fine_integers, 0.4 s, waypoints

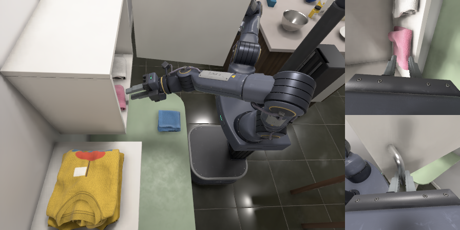R 227 -169 1171, 43 70 -57, 85 -53 0, 12. L 615 105 1143, 91 0 -41, -41 0 -91, 28. Base. Camera 532 553 1735, -10 -51 -85, -100 5 9
22741,-16860,117082,-21380,-11895,-11179,1179,61507,10546,114329,-15139,15172,-9816,2799,0,0,0

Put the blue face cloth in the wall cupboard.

22735,-16877,117133,-21377,-11844,-11155,0,57851,10556,120118,-16007,16060,-9007,3699,18,11,1
